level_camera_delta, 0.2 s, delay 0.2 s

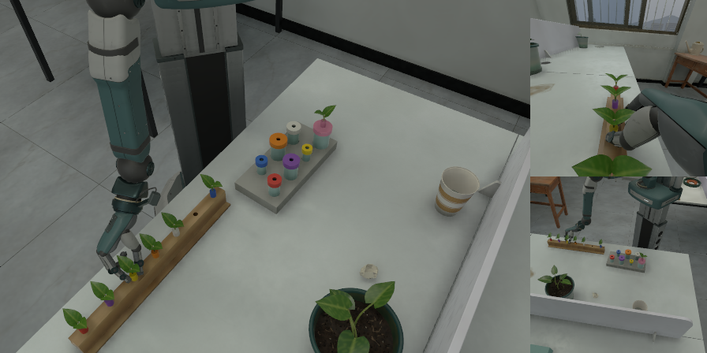R -291 870 460, 36 81 -47, -80 1 -60, 4, tips 15 32 125, 16 59 126, 6 43 74. Base. Camera 938, 0 76 65, 100 0 0

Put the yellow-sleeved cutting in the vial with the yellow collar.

R500483500500500500496t500509498i501492498m500500496 B500500500
